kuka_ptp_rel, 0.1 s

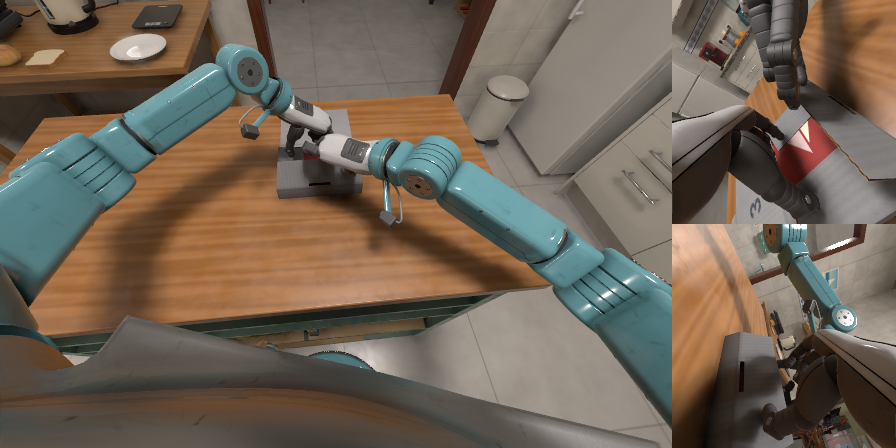R joints 59 19 -65 101 44 -35 -18, 514 107 83, 51 38 -77, 2 89 46, 40, tips 14 9 117, 15 85 118, 6 43 74. L joints 67 36 -55 84 79 -66 -39, 584 155 42, 14 4 -99, -31 95 0, 61, tips 19 7 122, 16 -95 126, 6 -44 74. Torso joints 264. Base. Camera 151 14 463, 50 11 -86, 20 -98 0

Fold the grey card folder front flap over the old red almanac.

R: PTP_REL {A1 4.69, A2 0.81, A3 -5.73, A4 -1.81, A5 9.13, A6 3.33, A7 -10.46}
R: GRIP(41.3)
L: GRIP(61.1)
